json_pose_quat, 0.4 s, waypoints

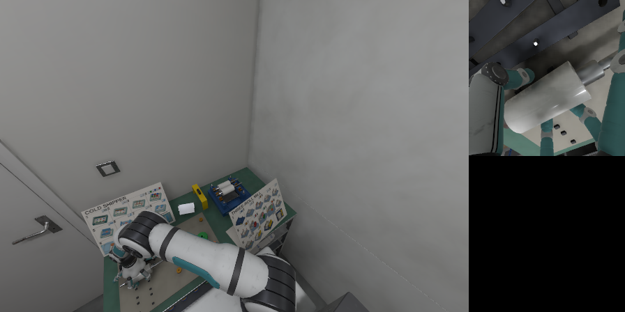R 524 394 34, -5 2 -100, -100 0 5, 62, tips 0 -40 147, 113 -37 129, 23 32 146, -23 32 146, -113 -36 129. Base. Camera 16 142 1033, 67 -44 -60, -55 -83 0
{"arm": {"position": [0.524, 0.394, 0.034], "rotation": [0.013, 0.708, -0.706, -0.025], "gripper": 0.062, "thumb": [0.000, -0.040, 0.147], "index": [0.113, -0.037, 0.129], "middle": [0.023, 0.032, 0.146], "ring": [-0.023, 0.032, 0.146], "little": [-0.113, -0.036, 0.129]}, "base": [0.000, 0.000, 0.000]}

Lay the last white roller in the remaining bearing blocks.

{"arm": {"position": [0.523, 0.394, 0.034], "rotation": [0.016, 0.707, -0.707, -0.025], "gripper": 0.051, "thumb": [0.000, -0.033, 0.147], "index": [0.113, -0.037, 0.130], "middle": [0.020, 0.029, 0.146], "ring": [-0.019, 0.027, 0.146]}, "base": [0.000, -0.001, 0.000]}
